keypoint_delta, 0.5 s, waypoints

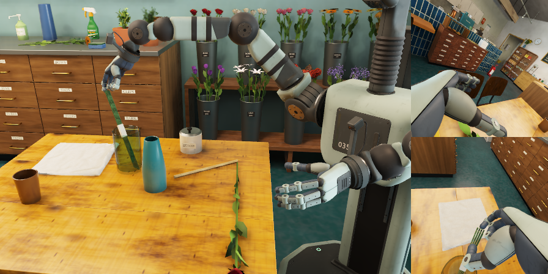R -295 295 1037, -19 84 -51, -64 29 71, 21, tips 14 16 90, 14 63 92, 5 36 62, -8 34 55. L 146 340 589, -92 14 35, 35 -4 94, 81, tips 13 10 103, 18 -89 104, 3 -89 105, -11 -90 102. Camera 1232, -1 39 92, 100 2 0

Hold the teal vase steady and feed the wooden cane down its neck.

R587488495517526536517522549t500500501i500500500m500500500r500500499 L501500500499500500499500500
